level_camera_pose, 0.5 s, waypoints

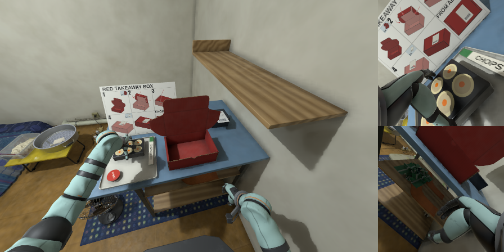R 188 628 206, 0 100 0, -19 0 98, 37, tips 13 14 105, 18 63 106, 3 64 105. L -312 563 420, 0 100 0, 22 0 -97, 81, tips 13 30 90, 18 -109 91, 3 -109 92. Base. Head -11 36. Camera 1387, 1 68 74, 100 -2 0
R547657302500600500481500598037t500500500i500500500m500500500 L422641355500600500522500403081t500500500i500500500m500500500 B500500500 E500500

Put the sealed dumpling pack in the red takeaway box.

R547657302500600500481500598026t500506500i500495500m500494500 Lt500496504i500505504m500505504
